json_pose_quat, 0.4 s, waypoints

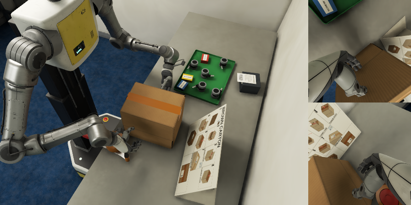R 437 -179 957, 11 89 -45, 52 -44 -73, 59, tips 13 14 134, 25 89 136, 6 88 135, -11 89 132. L 457 139 934, 4 -100 0, -8 -1 100, 59, tips 12 -13 134, 25 -88 135, 6 -89 135, -11 -89 131. Base. Camera 749 -663 1992, -24 55 -80, 92 39 -1
{"right": {"position": [0.437, -0.179, 0.957], "rotation": [0.489, -0.827, -0.205, -0.186], "gripper": 0.059, "thumb": [0.013, 0.014, 0.134], "index": [0.025, 0.089, 0.136], "middle": [0.006, 0.088, 0.135], "ring": [-0.011, 0.089, 0.132]}, "left": {"position": [0.457, 0.139, 0.934], "rotation": [0.705, 0.708, -0.016, 0.042], "gripper": 0.059, "thumb": [0.012, -0.013, 0.134], "index": [0.025, -0.088, 0.135], "middle": [0.006, -0.089, 0.135], "ring": [-0.011, -0.089, 0.131]}, "base": [0.000, 0.000, 0.000]}

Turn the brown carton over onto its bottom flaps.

{"right": {"position": [0.464, -0.175, 0.938], "rotation": [0.606, -0.779, -0.127, -0.099], "thumb": [0.012, 0.014, 0.134], "middle": [0.007, 0.088, 0.135]}, "left": {"position": [0.458, 0.139, 0.933], "ring": [-0.011, -0.090, 0.131]}}
